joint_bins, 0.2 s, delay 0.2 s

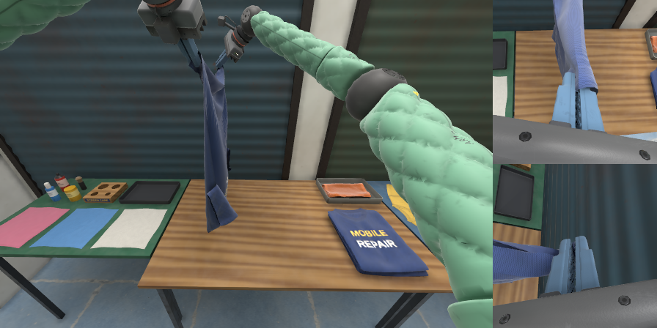R joints 108 10 -77 49 110 -65 107, 1038 123 1542, 38 68 -62, 76 15 63, 4. L joints 119 46 -72 119 86 -94 -122, 654 132 1545, 69 -13 -72, -25 -96 -7, 2. Torso joints 747. Base. Head 0 29. Camera 157 3 1532, 87 0 -49, 0 -100 0

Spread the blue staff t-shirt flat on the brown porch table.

128 127 128 127 128 128 128 0 131 125 125 126 130 118 108 0 128 128 128 128 128 128
